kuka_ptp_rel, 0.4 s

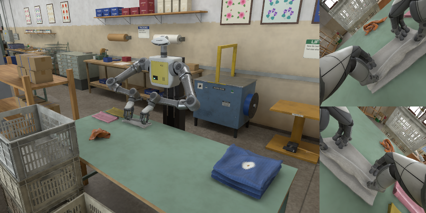R joints 52 39 -89 124 11 -78 90, 505 -23 831, 3 1 -100, 96 29 3, 27, tips 15 29 134, 25 72 136, 6 72 135, -11 73 132. L joints 33 48 -75 132 4 -86 86, 480 137 829, 3 0 -100, -100 5 -3, 27, tips 15 -29 134, 25 -72 135, 7 -72 135, -11 -72 131. Torso joints 750. Base. Camera 1750 1410 1600, -71 -62 -33, -65 76 -1

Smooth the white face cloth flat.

R: PTP_REL {A1 -0.84, A2 -0.41, A3 -0.28, A4 -1.39, A5 -0.89, A6 0.99, A7 -0.12}
R: GRIP(26.9)
L: PTP_REL {A1 -0.75, A2 -0.31, A3 -0.24, A4 -1.75, A5 -0.86, A6 1.62, A7 -0.08}
